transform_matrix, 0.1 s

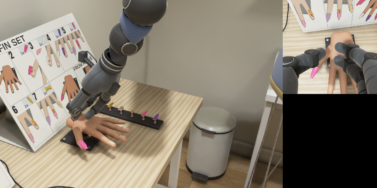R 758 15 111, 44 -22 -87, -61 -79 -11, 16, tips 0 -20 177, 15 19 178, -15 18 178. Base. Camera 671 779 599, -8 -87 -49, -100 7 4
matrix: 0.664 -0.607 0.437 0.758 -0.576 -0.788 -0.219 0.015 0.477 -0.107 -0.873 0.111; gripper: 0.016; thumb: 0.000 -0.020 0.177; index: 0.015 0.019 0.178; middle: -0.015 0.018 0.178
base: 0.000 0.000 0.000

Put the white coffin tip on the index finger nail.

matrix: 0.803 -0.357 0.477 0.751 -0.344 -0.932 -0.118 -0.020 0.486 -0.069 -0.871 0.113; middle: -0.015 0.019 0.179
